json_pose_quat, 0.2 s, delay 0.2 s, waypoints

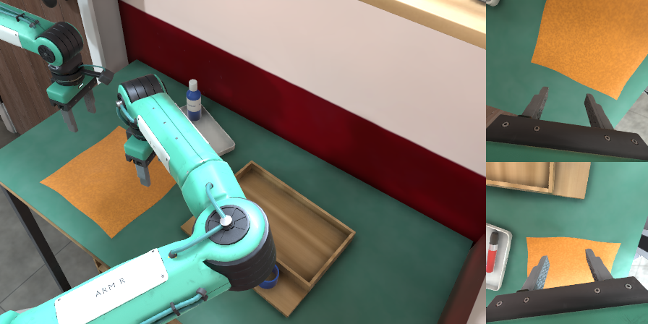R 513 38 108, 0 0 -100, -87 -50 0, 63. L 453 281 102, 0 -1 -100, -86 -51 0, 63. Base. Camera 258 -565 883, 42 50 -76, 80 -60 5
{"right": {"position": [0.513, 0.038, 0.108], "rotation": [0.001, 0.866, -0.501, 0.002], "gripper": 0.063}, "left": {"position": [0.453, 0.281, 0.102], "rotation": [0.004, 0.869, -0.495, 0.002], "gripper": 0.063}, "base": [0.000, 0.000, 0.000]}

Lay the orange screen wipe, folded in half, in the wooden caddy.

{"right": {"position": [0.501, 0.058, 0.074], "rotation": [-0.002, 0.800, -0.600, 0.002], "gripper": 0.050}, "left": {"position": [0.441, 0.262, 0.071], "rotation": [0.003, 0.804, -0.595, 0.000], "gripper": 0.050}, "base": [-0.001, 0.001, 0.000]}
